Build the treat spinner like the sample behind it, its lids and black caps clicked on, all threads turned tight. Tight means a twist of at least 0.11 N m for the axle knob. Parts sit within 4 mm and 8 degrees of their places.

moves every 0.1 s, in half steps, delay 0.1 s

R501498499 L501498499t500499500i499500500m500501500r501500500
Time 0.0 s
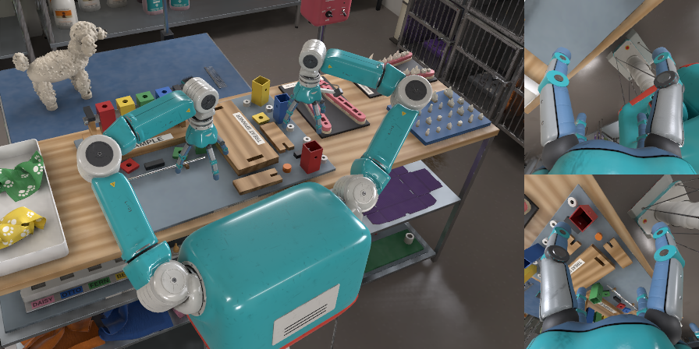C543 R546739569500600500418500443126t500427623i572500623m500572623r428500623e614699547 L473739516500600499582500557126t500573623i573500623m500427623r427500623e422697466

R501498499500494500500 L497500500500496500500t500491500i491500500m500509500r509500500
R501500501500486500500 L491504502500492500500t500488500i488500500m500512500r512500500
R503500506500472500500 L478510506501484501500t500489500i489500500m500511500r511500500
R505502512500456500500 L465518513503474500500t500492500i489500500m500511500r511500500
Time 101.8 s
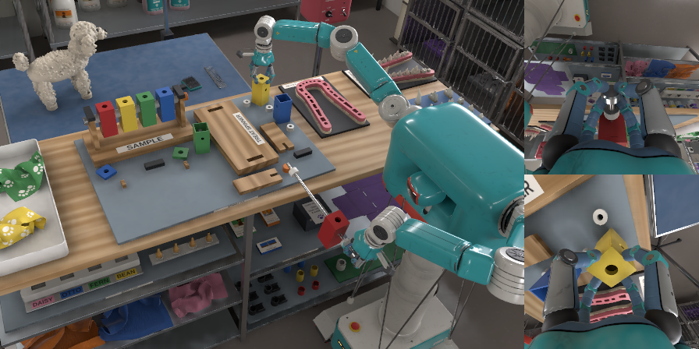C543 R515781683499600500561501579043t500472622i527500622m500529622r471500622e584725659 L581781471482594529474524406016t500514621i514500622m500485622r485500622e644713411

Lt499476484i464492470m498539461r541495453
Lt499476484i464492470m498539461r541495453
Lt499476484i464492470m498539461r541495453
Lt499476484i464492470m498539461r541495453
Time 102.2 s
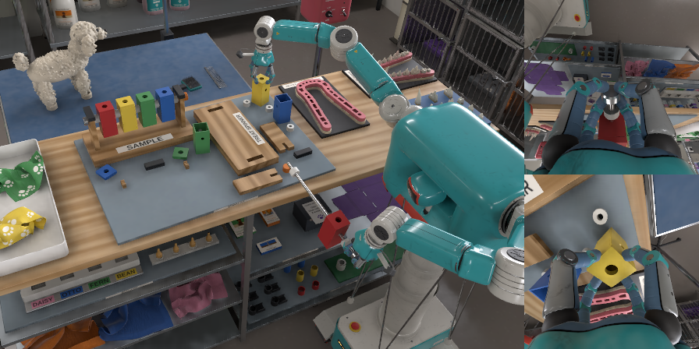C543 R515781683499600500561501579043t500472622i527500622m500529622r471500622e584724659 L581781472482594529474524406016t500514621i514500622m500485622r485500622e644713411

Lt499476484i464492470m498539461r541495453
R500506500499498499500 Lt499476484i464492470m498539461r541495453
R500500500 Lt499476484i464492470m498539461r541495453
R499490499m500456468r544500468 L497496503t499476484i464492470m498539461r541495453
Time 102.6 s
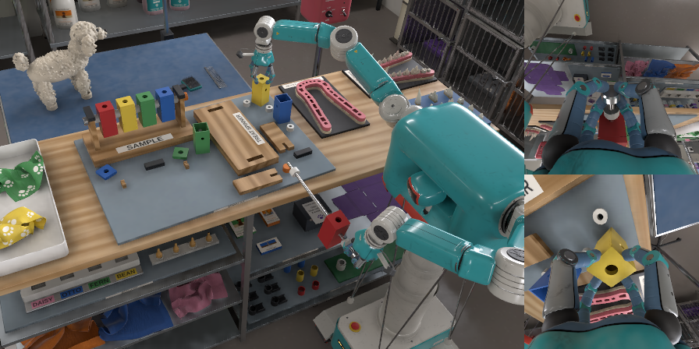C543 R515781683500600499560501580043t500472622i527500622m500529622r471500622e583725658 L581781472482594529474524406016t500514621i514500622m500485622r485500622e644713411

R499472496500498500500 L499496501t499476484i464492470m498539461r541495453
R497458484501492501500 Lt499476484i464492470m498539461r541495453
R485454460501480501500 Lt499476484i464492470m498539461r541495453
R471462426500464503500 Lt499476484i464492470m498539461r541495453
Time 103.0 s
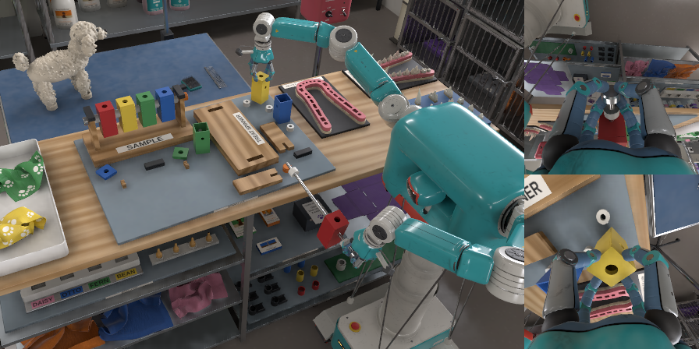C543 R513775680500600500557500582043t500472622i527500622m500529622r471500622e583724658 L580781472482594529474524406016t500514621i514500622m500485622r485500622e644713411

R454470390501448504500 Lt499476484i464492470m498539461r541495453
R446474363501436504500 Lt499476484i464492470m498539461r541495453
R439478350501430507500 Lt499476484i464492470m498539461r541495453
R438480348501428507500 Lt499476484i464492470m498539461r541495453
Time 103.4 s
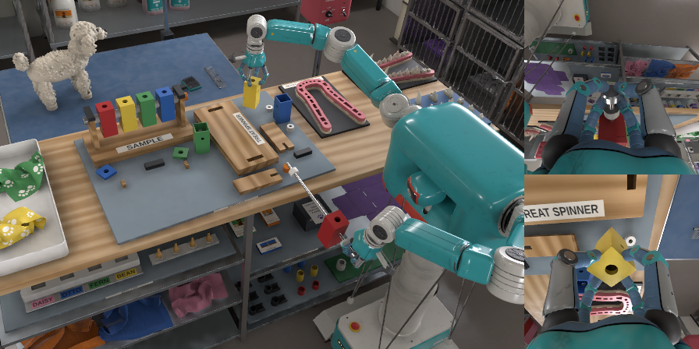C543 R503769654496600500518501598043t500472622i527500622m500529622r471500622e575726654 L580781472482594529474524406016t500514621i514500622m500485622r485500622e644713411

R438480346503426506500 Lt499476484i464492470m498539461r541495453
R446478349504426507500e432512434 Lt499476484i464492470m498539461r541495453
R460480355507426507500e444504435 Lt499476484i464492470m498539461r541495453
R477482367507428507500 Lt499476484i464492470m498539461r541495453
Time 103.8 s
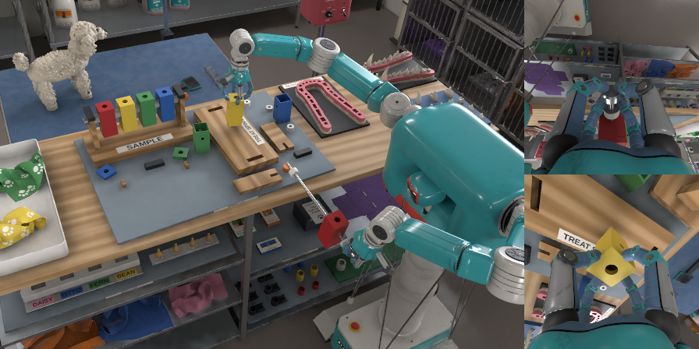C543 R490765621491600499463497593043t500472622i527500622m500529622r471500622e561729640 L580781472482594529474524406016t500514621i514500622m500485622r485500622e644713411

R496484377505428506500 Lt499476484i464492470m498539461r541495453
R515484386507428507500 Lt499476484i464492470m498539461r541495453
R535486395510426508500 Lt499476484i464492470m498539461r541495453
R554488408510428508500 Lt499476484i464492470m498539461r541495453
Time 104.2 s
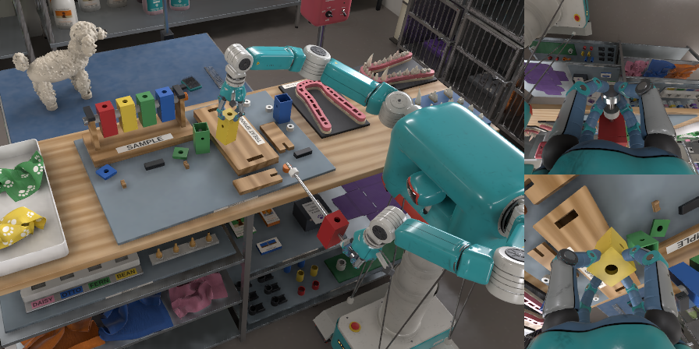C543 R490762594486599500420489559043t500472622i527500622m500529622r471500622e556729632 L580781472482594529474524406016t500514621i514500622m500485622r485500622e644713411

R573490417510428505500 Lt499476484i464492470m498539461r541495453
R586490425511428506500 Lt499476484i464492470m498539461r541495453
R591490428511428506500 Lt499476484i464492470m498539461r541495453
R593492427513428505500 Lt499476484i464492470m498539461r541495453
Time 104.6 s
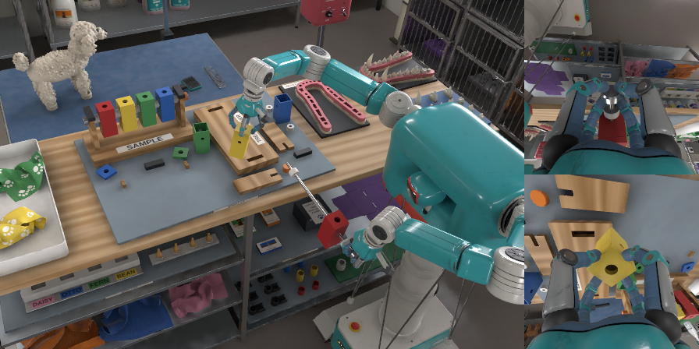C543 R506761575481598499402482507043t500472622i527500622m500529622r471500622e557729633 L580781472483594529474524406016t500514621i514500622m500485622r485500622e644713411

R593494427514430506500 Lt499476484i464492470m498539461r541495453
R587494432513436505500e488492475 Lt499476484i464492470m498539461r541495453
R574494441511448503500e486492470 Lt499476484i464492470m498539461r541495453
R556494455508464503500e486496470 Lt499476484i464492470m498539461r541495453
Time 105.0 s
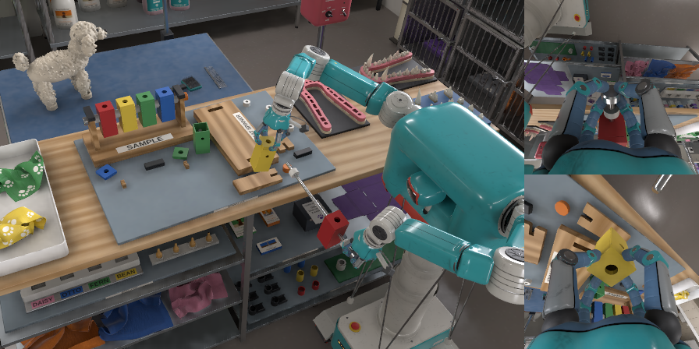C543 R525760560478597499412479457043t500472622i527500622m500529622r471500622e554727628 L580781472483594529474524406016t500514621i514500622m500485622r485500622e644713411

R533496470504480502500e490498477 Lt499476484i464492470m498539461r541495453
R516498485500492500500 Lt499476484i464492470m498539461r541495453
R509498495500498500500 Lt499476484i464492470m498539461r541495453
Lt499476484i464492470m498539461r541495453
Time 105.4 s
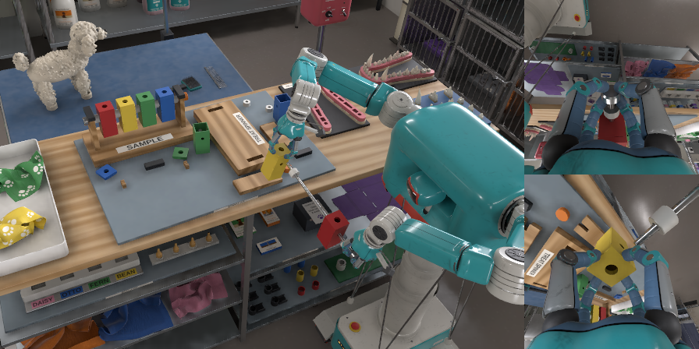C543 R531760554477597499419480444043t500472622i527500622m500529622r471500622e553727625 L580781472483594529474524406016t500514621i514500622m500485622r485500622e644713411

R501496501 Lt499476484i464492470m498539461r541495453
Lt499476484i464492470m498539461r541495453
Lt499476484i464493470m498539461r541495453
Lt499476484i464493470m498539461r541495453
R503494500 Lt499476484i464493470m498539461r541495453
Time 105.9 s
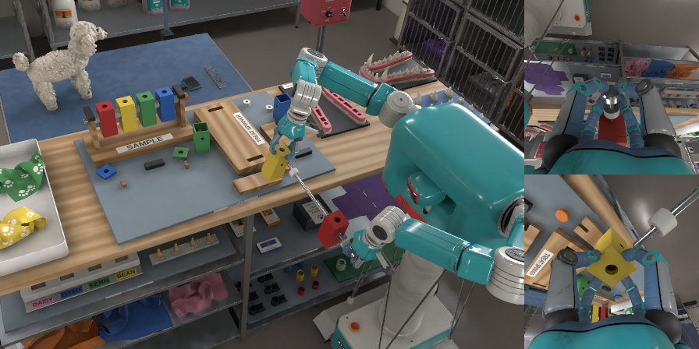C543 R531760554477597499419480444043t500472622i527500622m500529622r471500622e553727625 L580781472482594529474524406016t500514621i514500622m500485622r485500622e644713411

R503492500 Lt499476484i464493470m498539461r541495453
R503488497501500501500 Lt499476484i464493470m498539461r541495453
R503486497e500486492 Lt499476484i464493470m498539461r541495453
R506486497504500502500e502482493 Lt499476484i464493470m498539461r541495453
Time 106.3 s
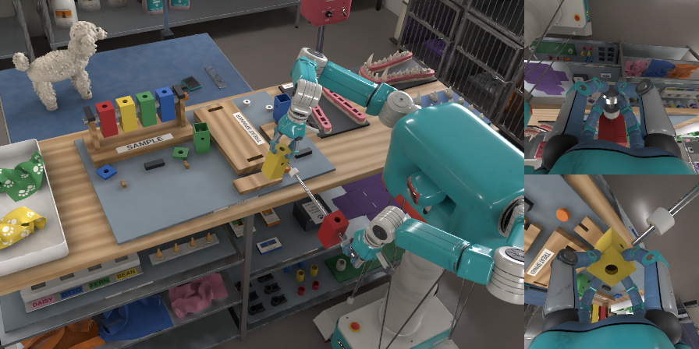C543 R531758554476597500419480444043t500472622i527500622m500529622r471500622e552726624 L580781472482594529474524406016t500514621i514500622m500485622r485500622e644713411

R506486497e502484493 Lt499476484i464493470m498539461r541495453
R506486497501500501500e502484493 Lt499476484i464493470m498539461r541495453
R504484499501500501500e503484497 Lt499476484i464493470m498539461r541495453
R504486499501500501500e502486493 Lt499476484i464493470m498539461r541495453
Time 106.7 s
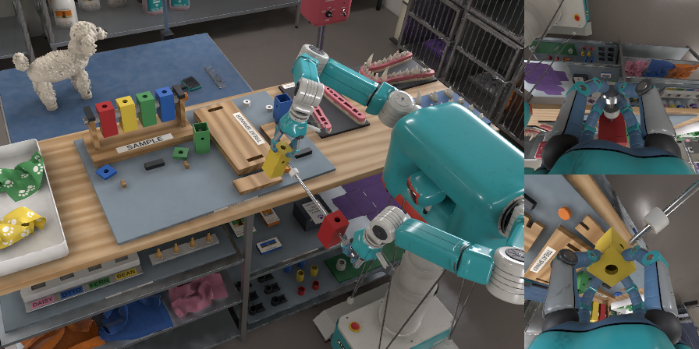C543 R532756553475597502420480444043t500472622i527500622m500529622r471500622e553722623 L580781472482594529474524406016t500514621i514500622m500485622r485500622e644713411

R504488496501500501500e502486493 Lt499476484i464493470m498539461r541495453
R506488495501500501500e502486493 Lt499476484i464493470m498539461r541495453
R507492493501500501500e499492490 Lt499476484i464493470m498539461r541495453
R509496492e498496489 Lt499476484i464493470m498539461r541495453
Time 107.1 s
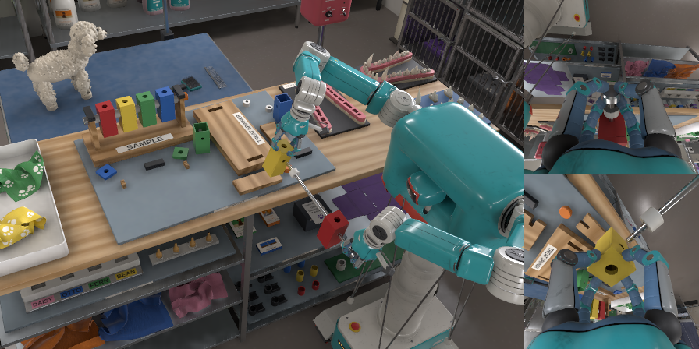C543 R533754552474597503420480444043t500472622i527500622m500529622r471500622e553719621 L580781472482594529474524406016t500514621i514500622m500485622r485500622e644713411

R509498492t500532481i456500467m499456468r545500467 Lt499476484i464493470m498539461r541495453
R509498492m499456468 Lt499476484i464493470m498539461r541495453
R509498492m499456468 Lt499476484i464493470m498539461r541495453
R508498490m499456468 Lt499476484i464493470m498539461r541495453
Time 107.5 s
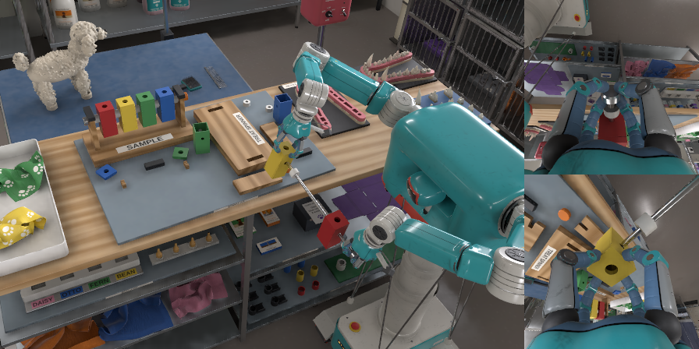C543 R534755550474597503420480444043t500472622i527500622m500529622r471500622e553719619 L580781472482594529474524406016t500514621i514500622m500485622r485500622e644713411

R508498490m499456468 Lt499476484i464493470m498539460r541495453
R508500490m499456468 Lt499476484i464493470m498539460r541495453
R501496504m499456467 L501494501t499476484i464493470m498539459r541495453
Rm499456467 Lt499476484i464493470m498539459r541495453
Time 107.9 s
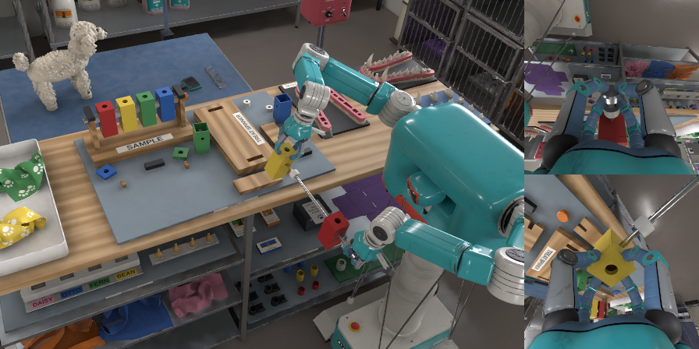C543 R535755549474596504420480444043t500472622i527500622m500528622r471500622e552719618 L581781471483594529475524406016t500514621i514500622m500485622r486500622e644713411

Rm499456468 Lt499476484i464493470m498539461r541495453
Rm499456468 Lt499476484i464493470m498539461r541495453
Rm499456468 Lt499476484i464493470m498539461r541495453
Rm499456468 Lt499476484i464493470m498539461r541495453
Rm499456468 Lt499476484i464493470m498539461r541495453
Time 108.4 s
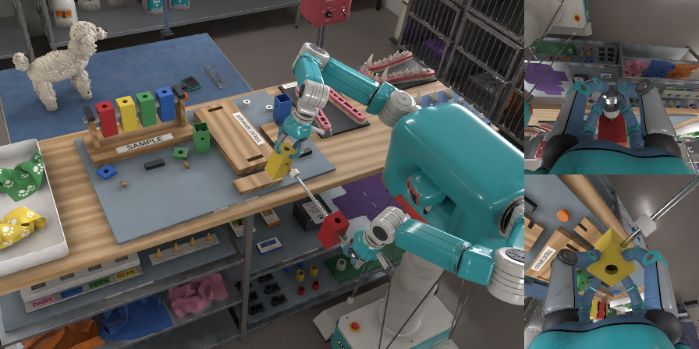C543 R534755550474597503420480444043t500472622i527500622m500529622r471500622e552719619 L580781471482594529474524406016t500514621i514500622m500485622r485500622e644713411

R501496501m499456468 Lt499476484i464493470m498539461r541495453
R497494506m499456468 Lt499476484i464493470m498539461r541495453
R492492512500502500500m498456468 L504494502t499476484i464493470m498539460r541495453
R491488519m498456468 Lt499476484i464493470m498539460r541495453
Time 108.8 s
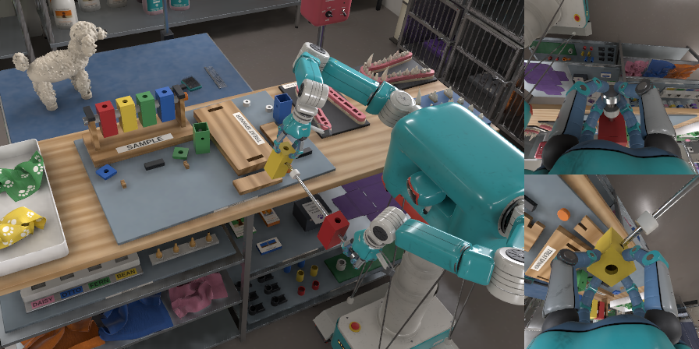C543 R533754551474597503419480444043t500472622i527500622m500529622r471500622e553719620 L581781472482594529474524406016t500514621i514500622m500485622r485500622e644713411

R491488519m498456468 Lt499476484i464493470m498539460r541495453
R492490515501502501500m498456468 Lt499476484i464493470m498539461r541495453
R495492510m498456468 Lt499476484i464493470m498539460r541495453
R498494504m498456468 Lt499476484i464493470m498539460r541495453
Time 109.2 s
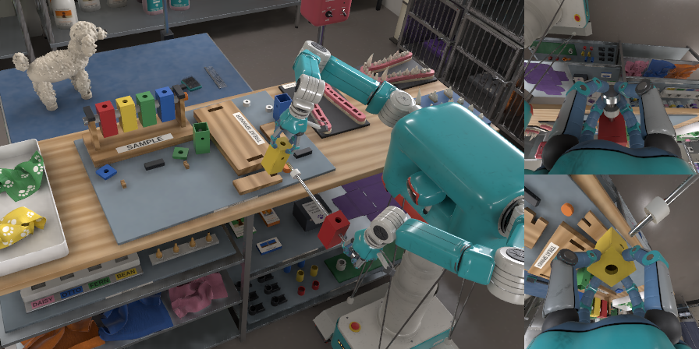C543 R531753554474596504419480445043t500472622i527500622m500529622r471500622e554719622 L581781472482594529474524406016t500514621i514500622m500485622r485500622e644713411

Rm498456468 Lt499476484i464493470m498539460r541495453
Rm498456468 Lt499476484i464493470m498539460r541495453
Rm498456468 Lt499476484i464493470m498539460r541495453
R504498499m498456468 Lt499476484i464493470m498539460r541495453
R507498499m498456467 Lt499476484i464493470m498539460r541495453
R510498499m498456467 Lt499476484i464493470m498539460r541495453
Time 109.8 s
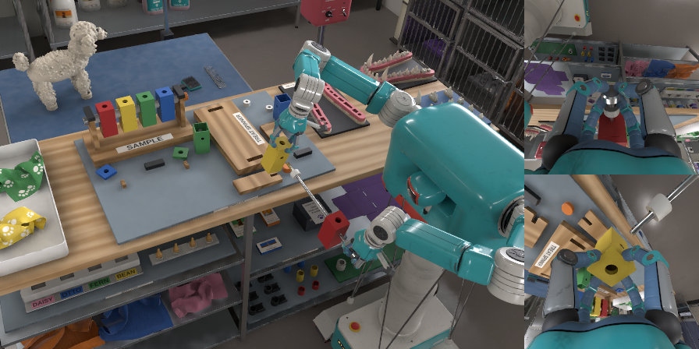C543 R531753554474596504419480445043t500472622i527500622m500529622r471500622e554719622 L581781472482594529474524406016t500514621i514500622m500485622r485500622e644713411

R511498498m498456467 Lt499476484i464493470m498539460r541495453
R510498496m498456467 Lt499476484i464493470m498539460r541495453
R512500495m498456467 Lt499476484i464493470m498539460r541495453
R510500493m498456467 Lt499476484i464493470m498539460r541495453
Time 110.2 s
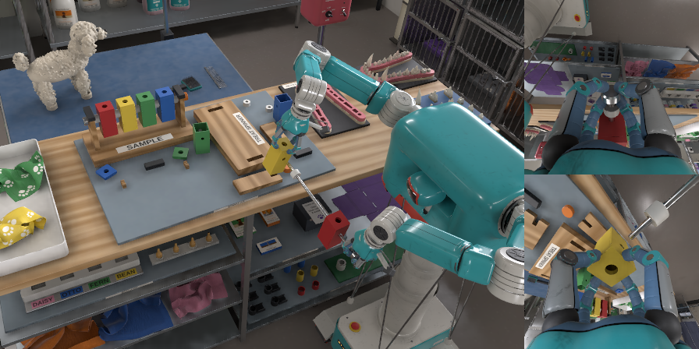C543 R533753553474596504419480445043t500472622i527500622m500528622r471500622e553719621 L581781472482594529474524406016t500514621i514500622m500485622r485500622e644713411

R509498492m498456467r545500466 Lt499476484i464493470m498539460r541495453
R509498492m498456467 Lt499476484i464493470m498539460r541495453
R509498492m498456467 Lt499476484i464493470m498539460r541495453
R509498492m498456467 Lt499476484i464493470m498539460r541495453
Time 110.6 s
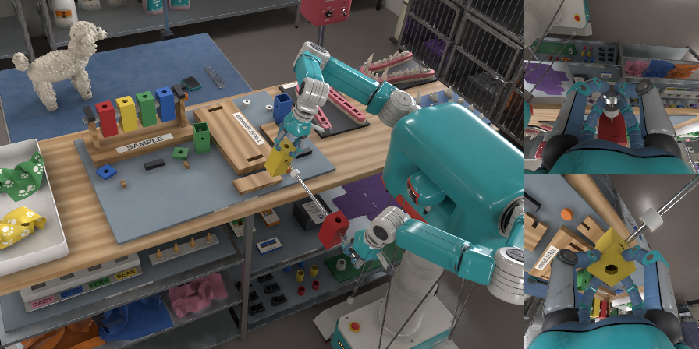C543 R535754551474596504419480445043t500472622i527500622m500528622r471500622e553719619 L581781472482594529474524406016t500514621i514500622m500485622r485500622e644713411

R508498490m498456467 Lt499476484i464493470m498539460r541495453
R508498490m498456467 Lt499476484i464493470m498539460r541495453
R509498492m498456467 Lt499476484i464493470m498539460r541495453
R509500492m498456467 Lt499476484i464493470m498539460r541495453
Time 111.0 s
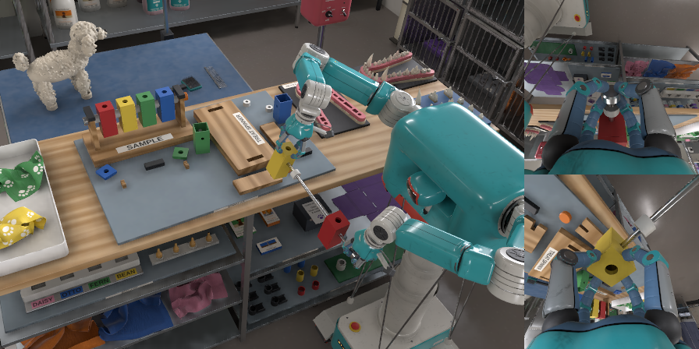C543 R536754549474596504419480445043t500472622i527500622m500528622r471500622e552719617 L581781472482594529474524406016t500514621i514500622m500485622r485500622e644713411

R509500492m498456467e502490496 Lt499476484i464493470m498539460r541495453
R508498490m498456467e504484499 Lt499476484i464493470m498539460r541495453
R509498492m498456467e503486494 Lt499476484i464493470m498539460r541495453
R509498492m498456467 Lt499476484i464493470m498539460r541495453
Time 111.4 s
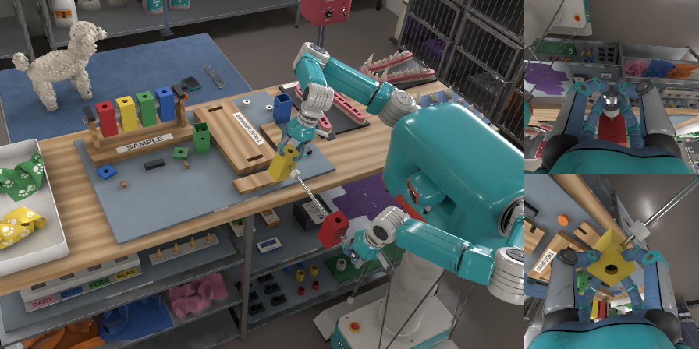C543 R537755547474596504419480445043t500472622i527500622m500528622r471500622e552717616 L581781472482594529474524406016t500514621i514500622m500485622r485500622e644713411

R508498490m498456467 Lt499476484i464493470m498539460r541495453
R508498490i456500468m498456467 Lt499476484i464493470m498539460r541495453
R509498492m498456467 Lt499476484i464493470m498539460r541495453
R507498493m498456467 Lt499476484i464493470m498539460r541495453
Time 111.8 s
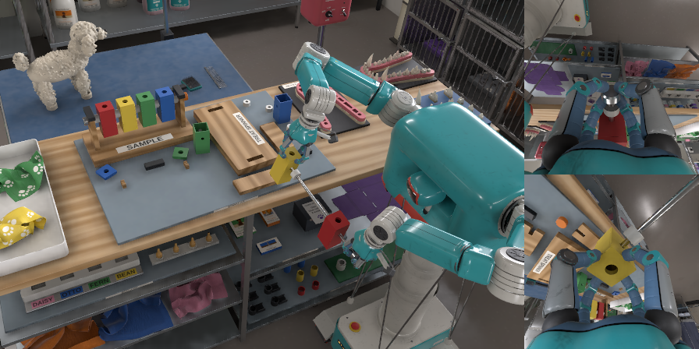C543 R538755544474596504419480445043t500472622i527500622m500528622r471500622e552716614 L581781472482594529474524406016t500514621i514500622m500485622r485500622e644713411

R509498492m498456467 Lt499476484i464493470m498539460r541495453
R509500492m498456467 Lt499476484i464493470m498539460r541495453
R509500492m498456467 Lt499476484i464493470m498539460r541495453
R508498490m498456467 Lt499476484i464493470m498539460r541495453
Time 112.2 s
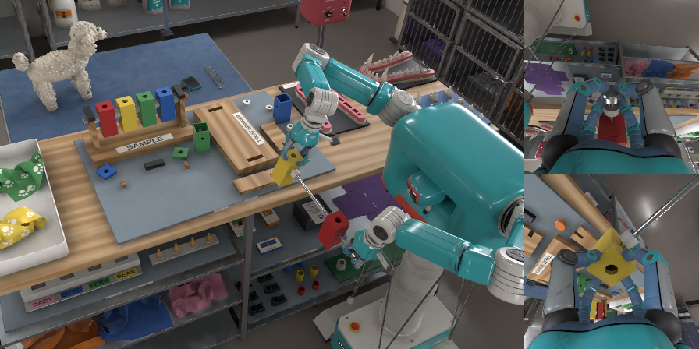C543 R540756543474596504419480445043t500472622i527500622m500528622r471500622e551716612 L581781472482594529474524406016t500514621i514500622m500485622r485500622e644713411

R508498490m498456467 Lt499476484i464493470m498539460r541495453
R509498492m498456467 Lt499476484i464493470m498539460r541495453
R509498492m498456467 Lt499476484i464493470m498539460r541495453
R509498492m498456467 Lt499476484i464493470m498539460r541495453
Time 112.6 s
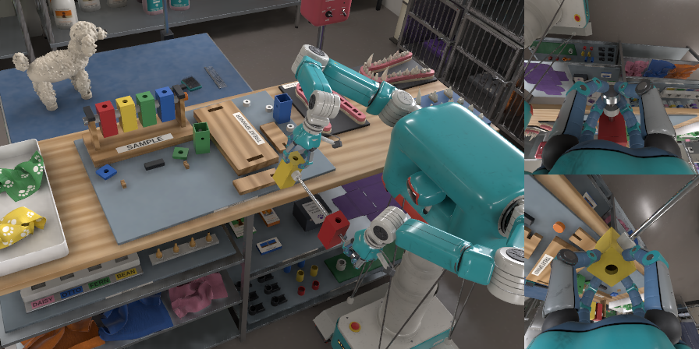C543 R541756540474596504419480445043t500472622i527500622m500528622r471500622e551716610 L581781472482594529474524406016t500514621i514500622m500485622r485500622e644713411

R506498492m498456467 Lt499476484i464493470m498539460r541495453
R507498493m498456467 Lt499476484i464493470m498539460r541495453
R506498495m498456467 Lt499476484i464493470m498539460r541495453
R504498496m498456467 Lt499476484i464493470m498539460r541495453
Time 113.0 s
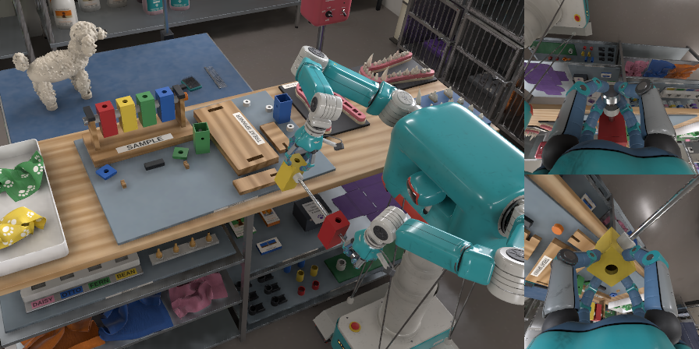C543 R542756539474596504419480445043t500472622i527500622m500528622r471500622e550716608 L581781472482594529474524406016t500514621i514500622m500485622r485500622e644713411

Rm498456467 Lt499476484i464493470m498539460r541495453
Rm498456467 Lt499476484i464493470m498539460r541495453
Rm498456467 Lt499476484i464493470m498539460r541495453
R504496502m498456467 Lt499476484i464493470m498539460r541495453
R504498499m498456467 L501494501501498501500t499476484i464493470m498539460r541495453
R504500496497500500500m498456467 Lt499476484i464493470m498539460r541495453
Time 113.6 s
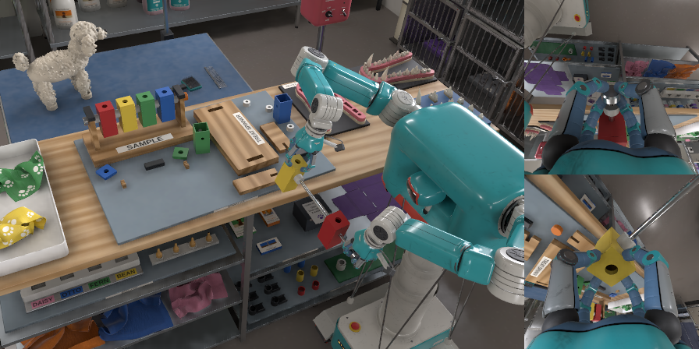C543 R543757538474597504419480445043t500472622i527500622m500528622r471500622e550716607 L581781472482594529475524406016t500514621i514500622m500485622r485500622e644713411

R508502490496500498500m498456467 L501492501499500499500t499476484i464493470m498539460r541495453
R514506482496500498500m498456467 L500490500494500497500t499476484i464493470m498539460r541495453
R520510474494500497500m498456467 L500488500493500495500t499476484i464493470m498539460r541495453
R523514466492500494500m498456467 L503486500490500495500t499476484i464493470m498539459r541495453
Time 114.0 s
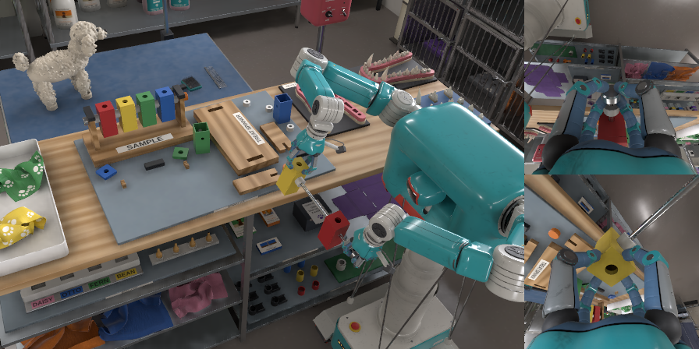C543 R544758535475597501419480446043t500472622i527500622m500528622r471500622e549718605 L580780471485596525475521405016t500514621i514500622m500485622r486500622e642711413

R526514460489500494500m498456467 L501484501489500494500t499476484i464493470m498539459r541495453
R529512457489500494500m498456467 L500484500488500492500t499476484i464493471m498539461r541495453
R529510457490500495500m498456467e497500470 L500484500488500492500t499476484i464493470m498539461r541495453
R529508455490500495500m498456467 L500484500488500492500t499476484i464493470m498539461r541495453
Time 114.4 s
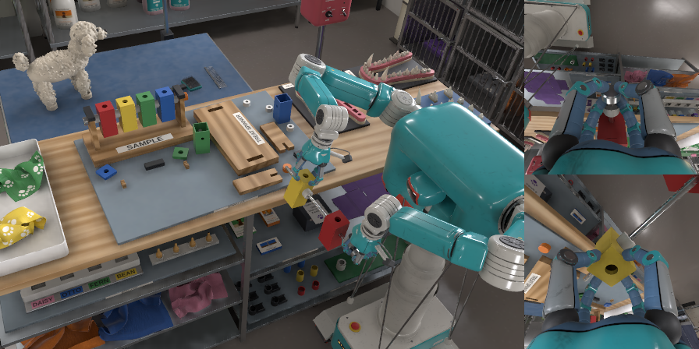C543 R549762527479598495418480447043t500472622i527500622m500528622r471500622e548719601 L580778471490598517476514404016t500514621i514500622m500485622r486500622e640709417

R529504455489500494500m498456467 L501484501488500492500t499476484i464493471m498539461r541495454
R528500456489500494500m498456467 L501486501488500492500t499476484i464493470m498539460r541495453
R526498460490500495500m498456467 L500486500488498492500t499476484i464493471m498538462r541495454
R523496466492498497500m498456467 L501488501489500494500i464493471m498538462r541495454
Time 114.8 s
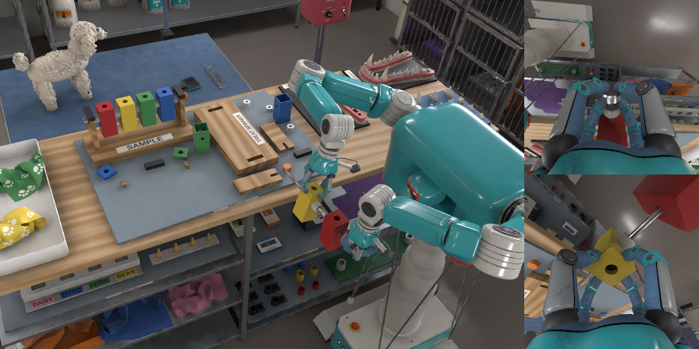C543 R556764516484598488417480449043t500472622i527500622m500528622r471500622e547720592 L580775471497600506477505403016t500514622i514500622m500485621r486500622e636705423

R517496477494500497500m498456467 L501490501492500497500i464493471m498538462r541495454
R512494486496500498500m498456467 L501494501i464493470m498538462r541495454
R509494489496500498500m498456467 L501496501499500499500i464493470m498538462r541495454
R509494489m498456467 Li464493470m498538462r541495454
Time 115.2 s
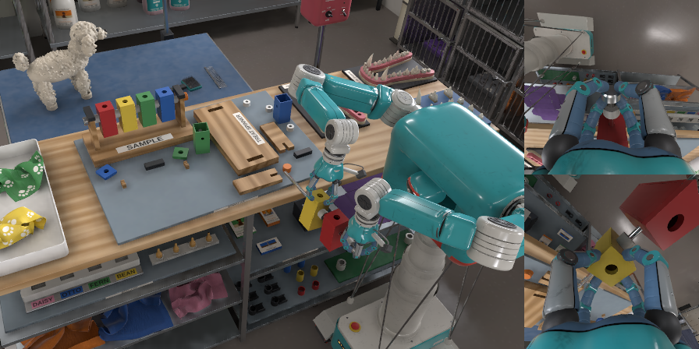C543 R559764511486598484416480449043t500472622i527500623m500528622r471500622e547721589 L580774471500600501477501403016t500514622i514500622m500485621r486500621e635704425

R513496485t500532482m498456467 L501496501t499475483i464493470m498538463r541495454
R518494475m498456467r545500465 Li464493470m498538463r541495454
R523494469m498456467 Li464493470m498538463r541495454
R523494469m498456467 Li464493470m498538463r541495454
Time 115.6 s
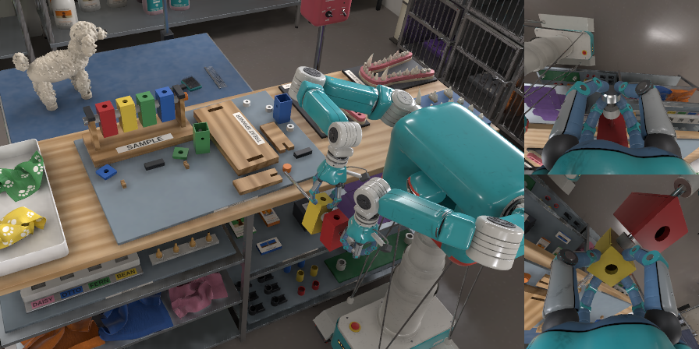C543 R561764506486598484416480449043t500472622i527500623m500528622r471500622e548721583 L580774471500600501477501403016t500514622i514500622m500485621r486500621e634704425

R520496474m498456467r544500466 Li464493470m498538463r541495454
R515494481m498456467 Li463493470m499538463r541495454
Rm498456467 Li464493470m499538463r541495454
R501494504m498456467 Li463493470m499538463r541495454
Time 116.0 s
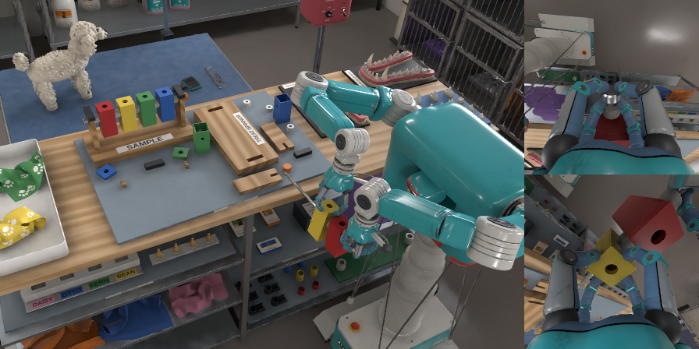C543 R565764501486598484416480449043t500472622i527500623m500528622r471500622e549720579 L580774471500600501477501403016t500514622i514500622m500485621r486500621e634704425

R492494518m498456467 Li463493470m499538463r541495454
R486494529m498456467 Li463493470m499538463r541495454
R483496535m498456467 Li464493470m499538463r541495454
R480496534m498456467 Li463493470m499538463r541495454
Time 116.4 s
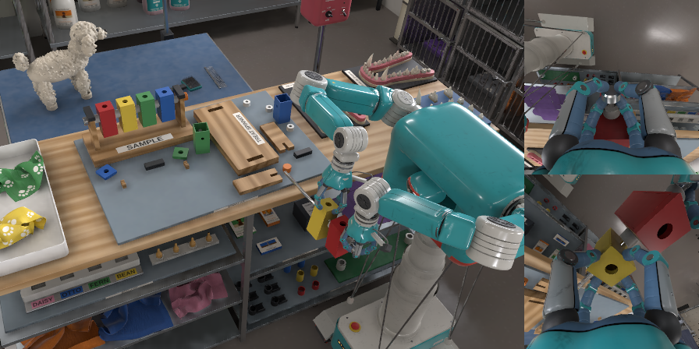C543 R563764504487598484416480449043t500472622i528500623m500528622r471500622e548721582 L580774471500600501477501403015t500514622i514500622m500485621r486500621e634704425

R483494532m498456467 Li463493470m499538464r541495455
R489494524m498456467 Li463493470m499538464r541495455
R495494513m498456467 Li463493470m499538464r541495455
Rm498456467 Li463493470m499538464r541495455
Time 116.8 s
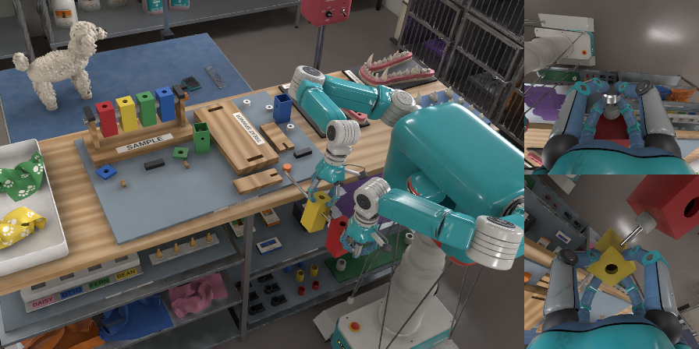C543 R559764510487598484416480449043t500472622i528500623m500528622r472500622e547721589 L580774471500600501477501403016t500514622i514500622m500485621r486500621e634704425

Rm498456467 Li463493470m499538464r541495455
Rm498456467 Li463493470m499538464r541495455
Rm498456467 Li463493470m499538464r541495455
Rm498456467 L503494500501500501500i463493470m499538464r541495455
Rm498456467 Li463493470m499538464r541495455
Rm498456467 L503496500i463493470m499538464r541495455
